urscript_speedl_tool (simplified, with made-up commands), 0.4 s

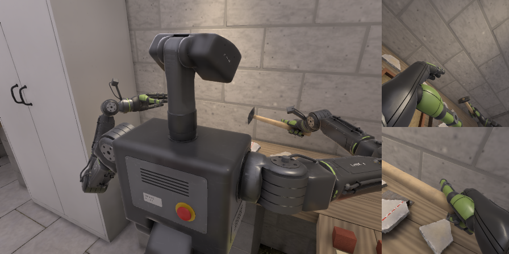R 427 468 911, -32 90 30, 39 -17 91, 0, tips 64 97 77, 21 34 65, 6 34 57, -11 33 52, -28 42 69. L -130 280 943, 99 0 -11, -11 -6 -99, 96, tips 15 12 123, 21 -106 124, 4 -106 125, -13 -107 122, -28 -104 102. Base. Camera 603, -1 41 91, 100 2 0

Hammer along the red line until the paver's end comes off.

right: speedl(in_tool([0.088, 0.050, -0.095, -0.05, 0.42, 0.08]), a=5)
right: rq_move(255)
right: set_thumb([0.000, 0.000, 0.000])
right: set_index([0.000, 0.000, 0.000])
right: set_middle([0.000, 0.000, 0.000])
right: set_ring([0.000, 0.000, 0.000])
right: set_little([0.000, 0.000, 0.000])
left: speedl(in_tool([0.000, 0.000, 0.000, 0.00, 0.00, 0.00]), a=5)
left: rq_move(0)
left: set_thumb([0.000, 0.000, 0.000])
left: set_index([0.000, 0.000, 0.000])
left: set_middle([0.000, 0.000, 0.000])
left: set_ring([0.000, 0.000, 0.000])
left: set_little([0.000, 0.000, 0.000])
set_base([0.000, 0.000, 0.000])
